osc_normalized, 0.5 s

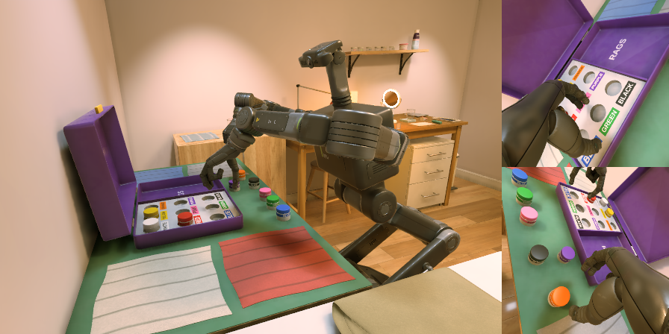R 411 -243 124, 0 0 -100, 71 70 0, 61, tips 15 9 124, 24 85 125, 6 85 125, -10 40 67, -22 39 60. L 547 66 110, 0 0 -100, -88 48 0, 61, tips 14 -9 124, 23 -85 125, 7 -85 126, -10 -40 66, -21 -39 59. Base. Camera 711 907 440, -28 -91 -31, -95 31 -4

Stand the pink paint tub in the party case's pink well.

[0.000, 0.000, 0.000, 0.000, 0.000, 0.000, -0.28, 0.000, 0.000, 0.000, 0.000, 0.000, 0.000, 0.000, 0.000, 0.000, 0.000, 0.000, 0.000, 0.000, 0.000, 0.000, -0.606, -0.279, -0.003, -0.001, 0.000, -0.186, -0.28, 0.000, 0.000, 0.000, 0.000, 0.000, 0.000, 0.000, 0.000, 0.000, 0.000, 0.000, 0.000, 0.000, 0.000, 0.000, 0.000, 0.000, 0.000]
